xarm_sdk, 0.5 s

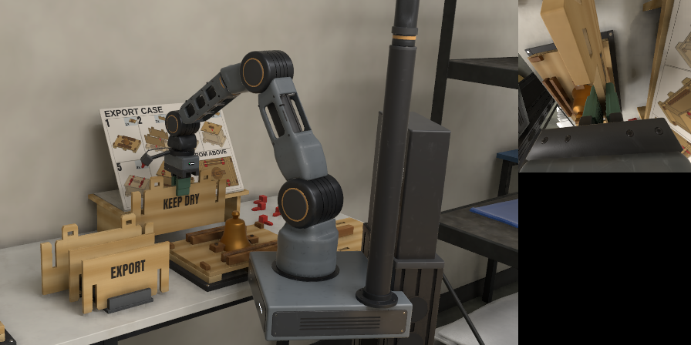R 341 -351 198, 1 -1 -100, 51 -86 1, 9. Base. Camera 405 1455 748, -15 -95 -26, -99 14 5
arm.set_servo_cartesian([341.3, -351.5, 197.7, 179.6, -0.1, 30.9])
arm.set_gripper_position(78)
base.move(0.0, 0.0, 0.0)

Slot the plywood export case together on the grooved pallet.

arm.set_servo_cartesian([239.6, -400.5, 195.1, 179.9, 0.2, 31.4])
arm.set_gripper_position(2)
base.move(0.2, 0.0, 0.0)
